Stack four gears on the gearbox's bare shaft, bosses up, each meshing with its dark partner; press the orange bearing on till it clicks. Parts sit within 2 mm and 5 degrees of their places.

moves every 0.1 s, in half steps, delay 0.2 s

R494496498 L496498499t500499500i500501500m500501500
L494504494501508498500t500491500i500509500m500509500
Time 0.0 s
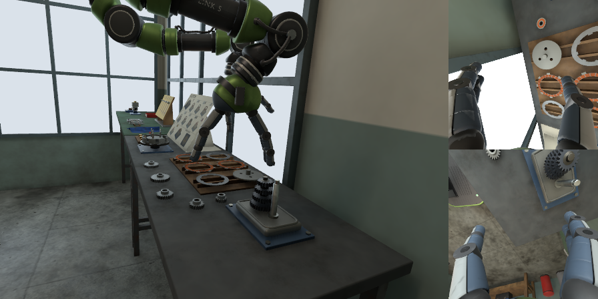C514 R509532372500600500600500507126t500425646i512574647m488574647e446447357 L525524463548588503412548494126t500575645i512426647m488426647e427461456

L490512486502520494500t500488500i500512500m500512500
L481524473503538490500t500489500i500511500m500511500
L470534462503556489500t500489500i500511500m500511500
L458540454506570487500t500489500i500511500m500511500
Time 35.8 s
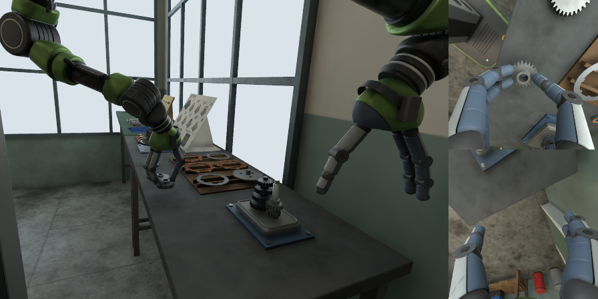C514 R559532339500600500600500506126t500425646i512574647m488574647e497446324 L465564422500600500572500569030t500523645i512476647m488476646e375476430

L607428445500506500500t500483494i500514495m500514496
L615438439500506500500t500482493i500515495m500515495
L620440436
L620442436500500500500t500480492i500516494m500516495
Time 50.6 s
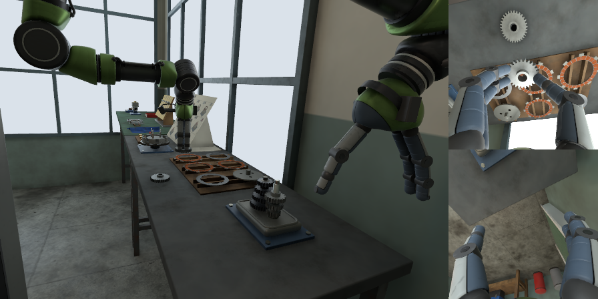C514 R559532339500600500600500506126t500425646i512574647m488574647e497446324 L475549462499600501492499600037t500526645i512471647m488471647e397484412

L604476392499554498500
L603476387499554498500t500472488i500524492m500524492
L603474383499552498500
L600474378498552499500t500470487i500526491m500526491
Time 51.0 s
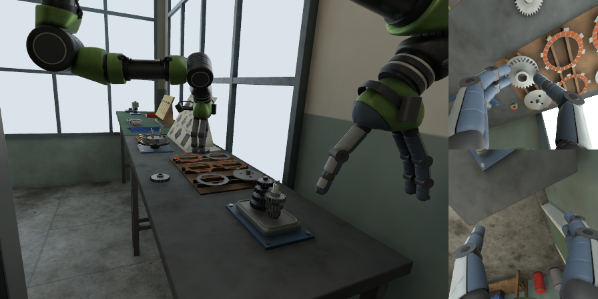C514 R559532339500600500600500506126t500425646i512574647m488574647e497446324 L491545446499600501521500598037t500525645i512471647m488471647e402485418

L599472375498550499500
L597472375500546500500t500469486i500527491m500527491
L595472374498544499500
L591474373498542499500t500467485i500528490m500528490
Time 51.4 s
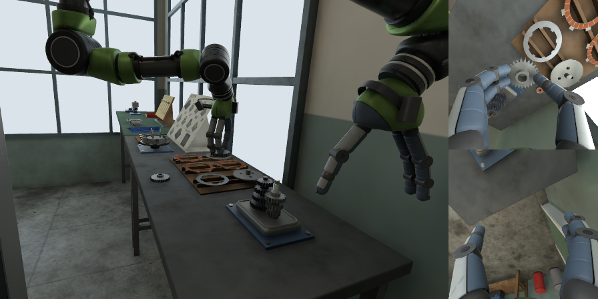C514 R559532339500600500600500506126t500425646i512574647m488574647e497446324 L505542430499600501543500590037t500525645i512471647m488471647e409486419

L590476370498540499500
L587482372498536499500t500466483i500529489m500530489
L584488375500534500500
L577494385498528499500t500465482i500529489m500531488
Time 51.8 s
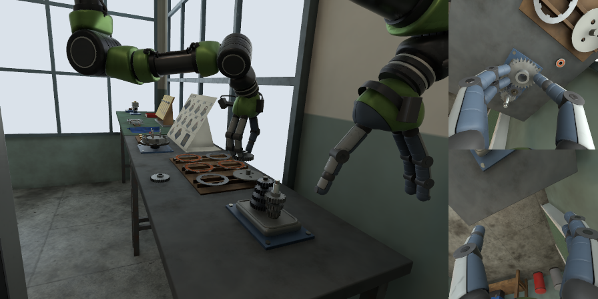C514 R559532339500600500600500506126t500425646i512574647m488574647e497446324 L520538411499600501562500578037t500525645i512471647m488471647e423485417

L566502399498522499500
L552510420498516499500
L536520442499512498500
L523520465
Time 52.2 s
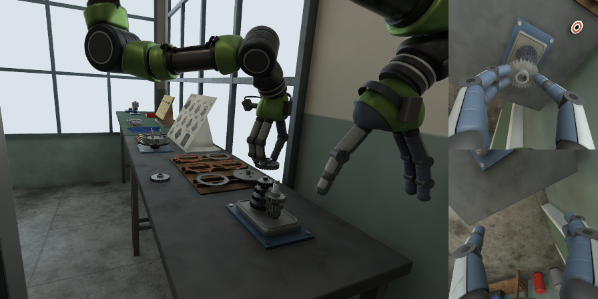C514 R559532339500600500600500506126t500425646i512574647m488574647e497446324 L532538394499600501573500568037t500525645i512472647m488470647e436483411

L510514482
L504506493
L501500498500500500500
hold
